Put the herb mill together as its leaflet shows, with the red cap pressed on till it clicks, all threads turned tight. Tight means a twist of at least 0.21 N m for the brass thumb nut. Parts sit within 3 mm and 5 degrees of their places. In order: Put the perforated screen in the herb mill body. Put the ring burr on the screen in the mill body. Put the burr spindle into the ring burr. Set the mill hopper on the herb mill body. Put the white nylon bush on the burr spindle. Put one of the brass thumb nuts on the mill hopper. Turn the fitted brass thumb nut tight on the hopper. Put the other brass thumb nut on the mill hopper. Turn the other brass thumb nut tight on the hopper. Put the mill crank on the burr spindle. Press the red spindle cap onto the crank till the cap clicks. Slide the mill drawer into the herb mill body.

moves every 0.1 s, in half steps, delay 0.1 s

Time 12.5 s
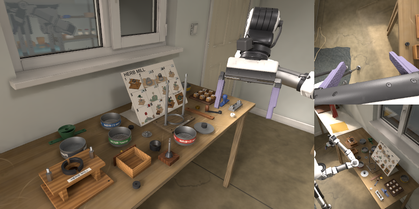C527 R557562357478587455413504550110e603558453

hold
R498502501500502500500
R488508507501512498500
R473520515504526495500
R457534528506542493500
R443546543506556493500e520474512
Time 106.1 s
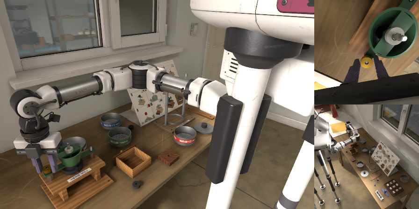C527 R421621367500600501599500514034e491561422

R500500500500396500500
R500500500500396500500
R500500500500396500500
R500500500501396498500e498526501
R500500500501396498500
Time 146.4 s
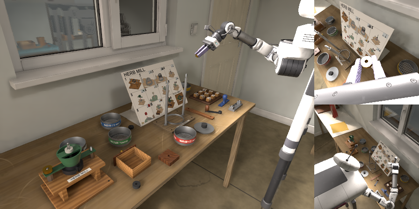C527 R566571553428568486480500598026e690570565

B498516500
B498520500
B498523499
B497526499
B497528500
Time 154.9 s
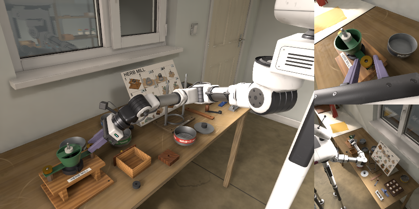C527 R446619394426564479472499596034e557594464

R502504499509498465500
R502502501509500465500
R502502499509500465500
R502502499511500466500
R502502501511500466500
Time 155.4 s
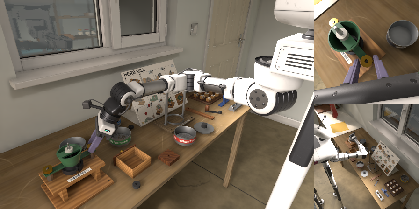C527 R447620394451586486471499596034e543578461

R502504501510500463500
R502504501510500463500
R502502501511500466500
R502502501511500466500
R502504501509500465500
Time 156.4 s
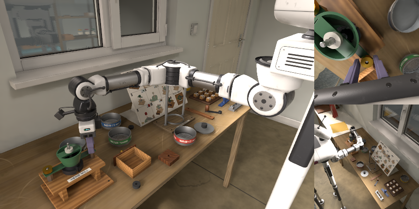C527 R447621394500600500471500596034e522565444

hold
R500500500500456500500
R500500500500412500500
R500498500500396500500
R500498500500396500500
R499500502500396500500
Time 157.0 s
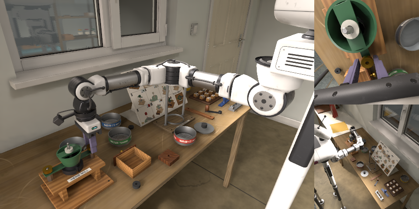C527 R447621394500600500427500569034e522565444

R499500502499396502500
R500498500498396501500
R500498500498396499500
R498500499500398500500e499504498
R498500499500398500500
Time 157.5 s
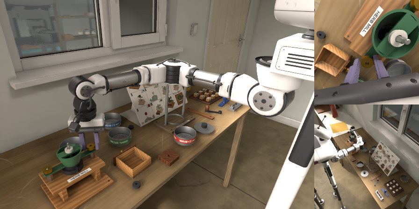C527 R447620394500600500403500478034e522564444

R500500500500396500500
R499500502500396500500
R500498500500396500500
R500498500500396500500
R500500500498396499500
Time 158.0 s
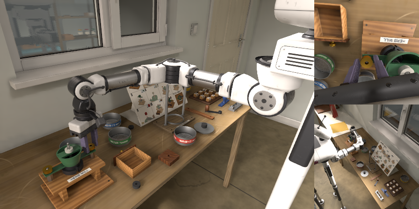C527 R447620394500600500464500407034e521564444

R500500500498404499500
R500500500499440502500e500508500
R500500500499478502500
hold
hold
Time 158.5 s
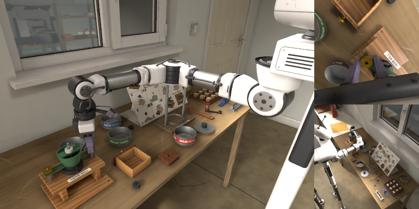C527 R447620394500600500529500404034e522565444

R500500500501502498466
hold
R500500500500500500500
hold
hold
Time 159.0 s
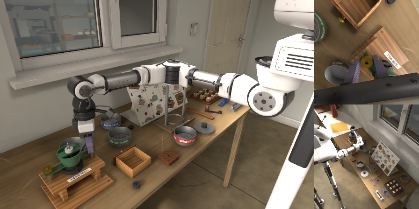C527 R447620394500600500529500404034e521564444

hold
R500500500500508500500
R500500500500544500500
R499500502500584500500
R499500502502604501500
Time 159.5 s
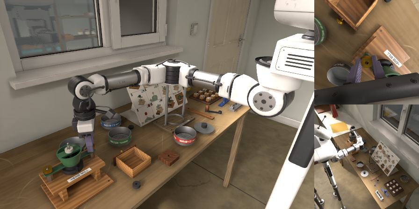C527 R447620394500600500515500401026e522564444

R499500502502608499500
R499500502501606498500
R499500502502606501500
R499500502502608501500
R499500502501608498500
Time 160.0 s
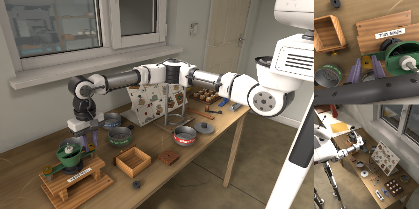C527 R447620394500600500426500433026e522564444

R499500502501608498500
R501500502502608499500
R501500502502606499500
R501500502501606498500
R501500502501608498500
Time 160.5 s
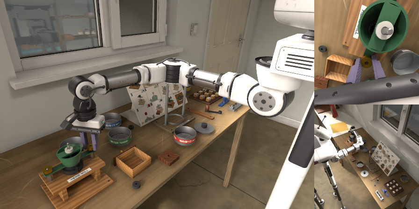C527 R447620394499600500404499528026e522563444

R501500502501608498500
R501500502501608496500
R502500501501608496500
R502500501501606498500
R502500501501606498500
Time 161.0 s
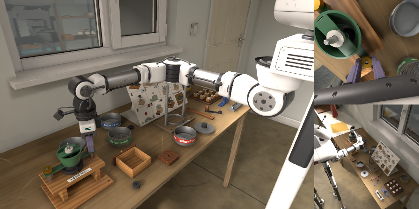C527 R447620394499600500473500596026e522562444

R502500501501608498500
R502500501501608498500
R502500501501606498500
R502500501501606498500
R502500501501608498500
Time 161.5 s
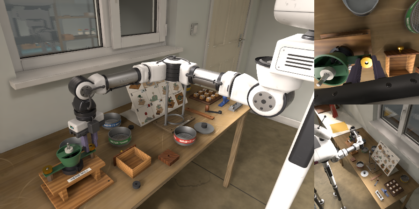C527 R447620394499600500567501574026e522561444

R502500501501608498500
R500500500501606498500
R500500500499606498500
R500500500499608498500
R500500500501600498500
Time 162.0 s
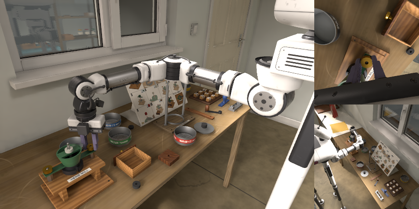C527 R447620394499600500598501482026e522560444

R500500500501562498500
R500500500501522498500
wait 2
R500500500501500498510
R500500500501500498508e500560500
hold
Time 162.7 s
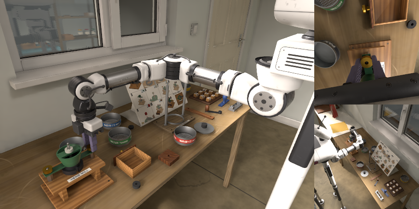C527 R447621394500600500579501438026e522559444

Re499560502
Re499560502
Re502560501
R500500500500492500500
R500500500498456499500
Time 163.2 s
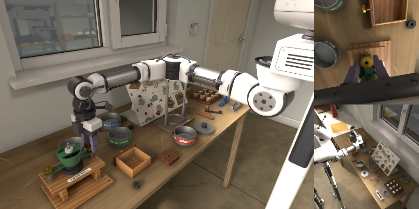C527 R447620394500600500579500439034e521559444

R500500500498418499500
R500500500499400502500
R500500500499396502500
R500500500500396500500
R500500500500398500500
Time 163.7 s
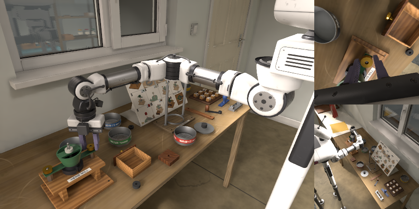C527 R447620394500600500600500505034e522559444

R500500500500396500500
R500500500500396500500
R500500500499396502500
R500500500498396501500
R499500502498396499500
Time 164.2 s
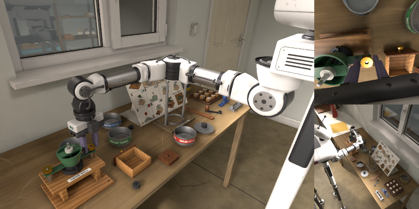C527 R447620394500600500551500586034e522560444

R500500500500396500500
R501502498499396502500
R500500500499398502500
R499500502500398500500
R500500500500396500500
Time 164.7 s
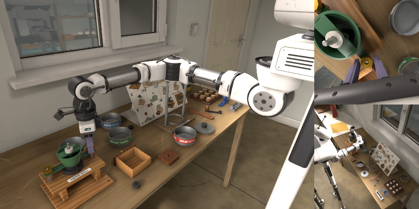C527 R447621394500600500457500590034e522560444

R501500498500396500500
R500500500498396499500
R500500500498396499500
R500500500499396502500
R500500500499396502500
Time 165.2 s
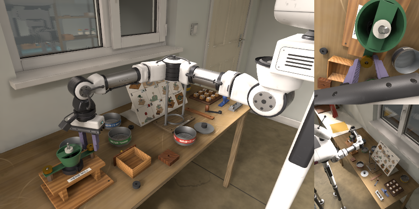C527 R447621394500600500401500515034e522561444

R500500500500396500500
R500502500500396500500
R500502500500396500500
R500500500498396499500
R500500500498396499500
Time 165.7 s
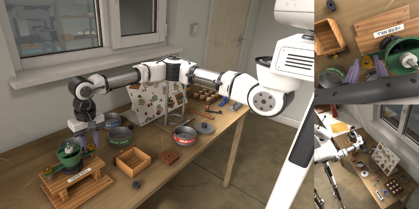C527 R447621394500600500433500426034e522561444

R500500500500398500500
R500500500500404500500
R500500500500440500500
R500500500500478500500
hold
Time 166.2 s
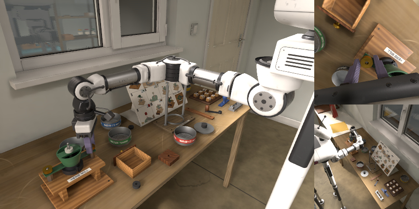C527 R447621394500600500511500401034e522561444

hold
R500500500500502500466
hold
hold
hold
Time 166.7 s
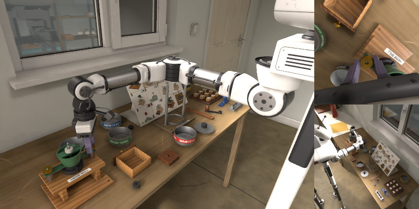C527 R447621394500600500512500401034e522561444

hold
hold
R500500500500506500500
R500500500500544500500
R499500502500584500500
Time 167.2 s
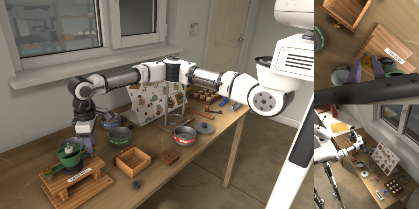C527 R447621394500600500506500400026e522561444

R499500502500600500500
R499500502502602501500
R499500502502604499500
R499500502501604498500
R499500502502604499500
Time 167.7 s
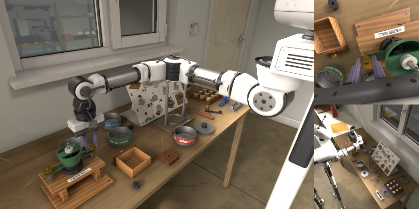C527 R447621394500600500423500437026e522560444

R499500502502604499500
R499500502502604499500
R499500502502604499500
R499500502501604498500
R499500502501604498500
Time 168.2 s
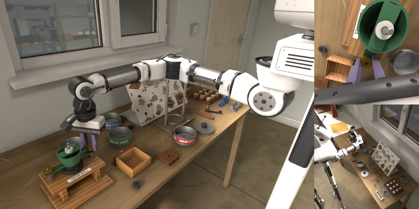C527 R447621394500600500404500529026e522559444

R499500502501604498500
R501500502501604498500
R501500502501604498500
R502500501501604498500
R500500500501606498500
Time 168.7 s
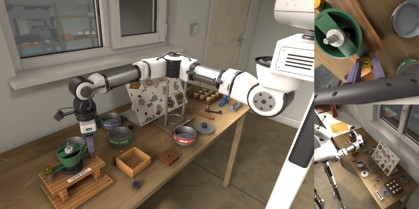C527 R447621394499600500471500596026e522557444

R500500500501604498500
R500500500501604498500
R500500500501604498500
R500500500501604498500
R500500500501604498500
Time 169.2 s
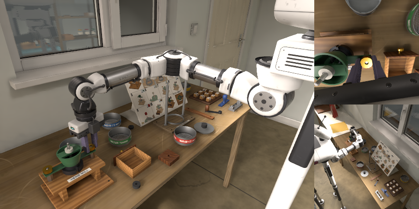C527 R447621394499600500564500577026e522555444

R500500500501604498500
R500500500501604498500
R500500500501604498500
R500500500501604498500
R500500500501604498500
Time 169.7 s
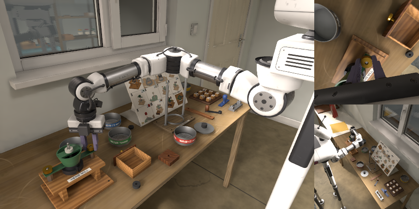C527 R447621394499600500599501490026e522552443

R500500500499598498500
R500500500499560498500
R500500500501520498500
hold
Re500620515
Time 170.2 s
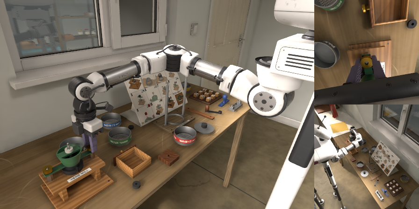C527 R447621394499600500579501438026e522550442

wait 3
R500500500500500500510
R500500500500500500508
hold
hold
R500500500498494499500
R500500500498458499500
R499500502500418500500
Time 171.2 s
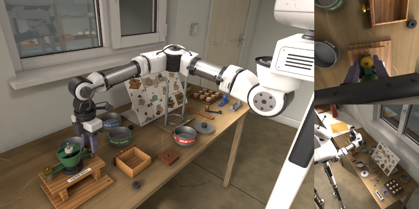C527 R447621394500600500580500439034e522550442

R500500500500400500500
R500500500500396500500
R500500500500396500500
R500500500499396502500
R500500500499396502500
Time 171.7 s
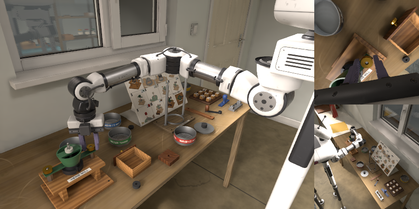C527 R447621395500600500597500523034e521552443

R500500500500396500500
R500500500500396500500
R500500500500396500500
R499500502500396500500
R500500500498396499500
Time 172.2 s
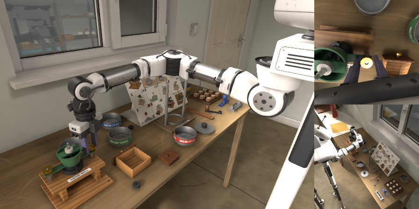C527 R447621395500600500534500594034e521554443

R500500500498396501500
R500500500499398502500
R500500500500398500500
R500500500500396500500
R500500500498396499500
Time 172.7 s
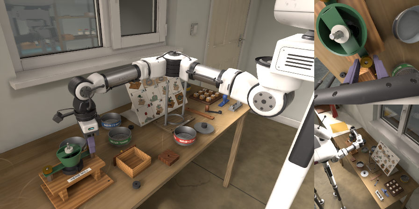C527 R447621395500600500441500581034e522556443

R500500500498396499500
R500500500499396502500
R500500500499396502500
R500500500500396500500
R499500502500396500500
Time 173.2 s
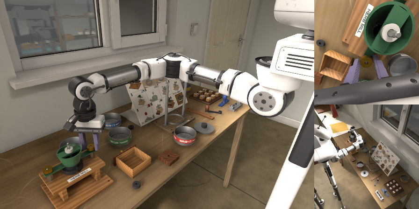C527 R447621395500600500400499496034e522558444

R500500500500396500500
R500500500500396500500
R500500500500396500500
R500500500498398499500
R500500500498398499500
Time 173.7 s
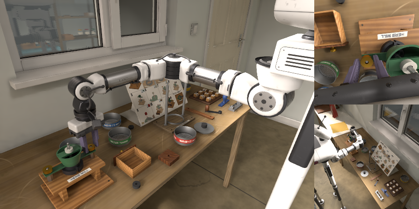C527 R447621395500600500448500414034e522559444

R500500500500404500500e500510500
R500500500500438500500
R500500500500478500500
hold
hold
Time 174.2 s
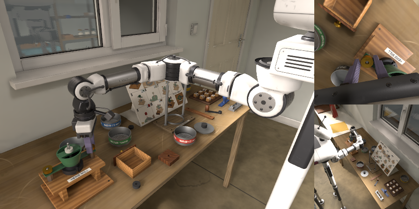C527 R447621395500600500512500401034e522560444

R500500500500500500466
hold
hold
hold
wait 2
R499500502500508500500
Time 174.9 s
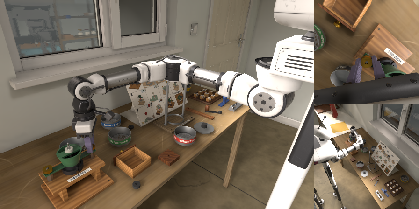C527 R447621394500600500512500401026e522560444

R499500502500544500500
R499500502502584501500
R499500502502602501500
R499500502500604500500
R499500502501604498500
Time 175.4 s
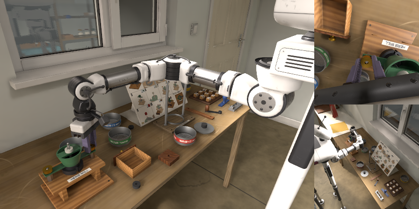C527 R447621394500600500461500408026e522560444

R501500502502604499500
R501500502502606499500
R501500502502606499500
R501500502502604499500
R501500502501604498500e498502499
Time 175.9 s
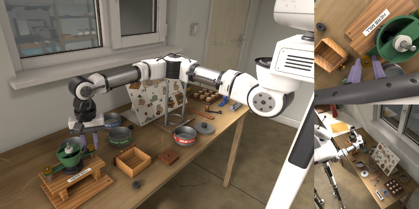C527 R447621394499600500402499481026e522558444

R501500502501604498500
R501500502501604498500
R501500502501604498500
R502500501501604496500
R502500501501606496500
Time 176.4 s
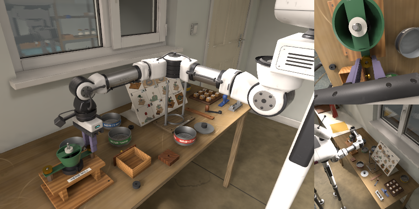C527 R447621394499600500429499571026e522557444

R502500501501606498500
R502500501501604498500
R502500501501604498500
R500500500501604498500
R500500500501604498500
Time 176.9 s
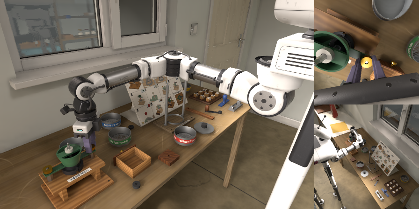C527 R447621394499600500520500598026e522555444

R500500500501604498500
R500500500501604498500
R500500500501604498500
R500500500501604498500
R500500500501604498500
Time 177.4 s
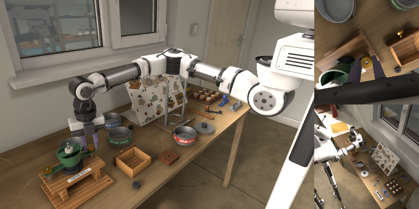C527 R447621394499600500593501537026e522553443

R500500500501602498500
R500500500501602498500
R500502500501598498500
R500500500501562498500
hold
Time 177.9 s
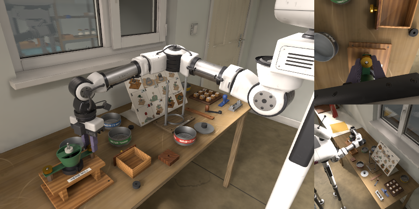C527 R447621394499600500584501446026e522550442

hold
hold
R500500500499500498510
R500500500499500498508
hold
